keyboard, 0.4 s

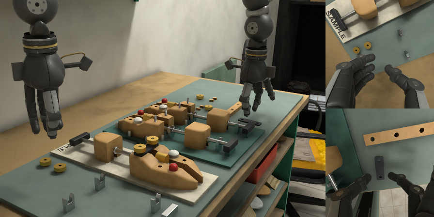R 261 364 1007, 0 100 0, 61 0 79, 34, tips 0 -27 145, 23 103 129, 0 25 147, -23 103 129. L -220 281 664, 0 100 0, 49 0 -87, 20, tips 0 19 145, 23 -18 147, 0 -18 147, -23 -18 147. Base. Camera 1320, 0 34 94, 100 -1 0

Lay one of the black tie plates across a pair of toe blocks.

R> a1 f24 L> x1
